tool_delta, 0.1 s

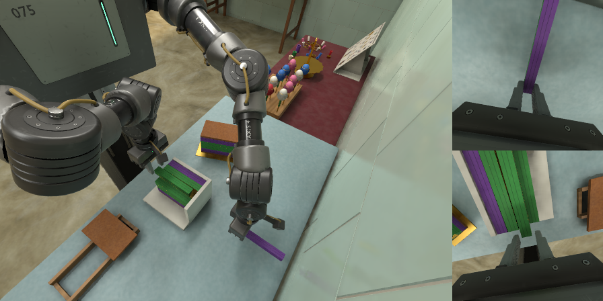R -201 612 400, 0 100 0, -56 0 -83, 31. L 89 682 223, 0 100 0, -56 0 -83, 18. Base. Camera 741, 4 79 61, 100 -5 0

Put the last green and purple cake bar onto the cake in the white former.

R500530478500500500500 L483502440500500500498
